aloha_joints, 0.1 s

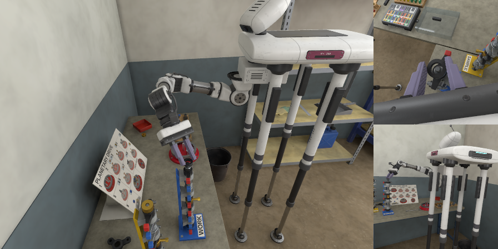R joints -3 103 -79 91 -52 63 -35, 480 533 399, -44 55 -71, 78 62 0, 32. Torso joints 655. Base. Camera 434 1014 845, 8 -84 -54, -100 -7 -3
[-0.059, 1.792, -1.372, 1.589, -0.910, 1.092, -0.616, 0.29, 0.655, 0.000, 0.000, 0.000]

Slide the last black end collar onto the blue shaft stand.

[-0.053, 1.771, -1.387, 1.608, -0.926, 1.067, -0.620, 0.21, 0.655, 0.000, 0.000, 0.000]
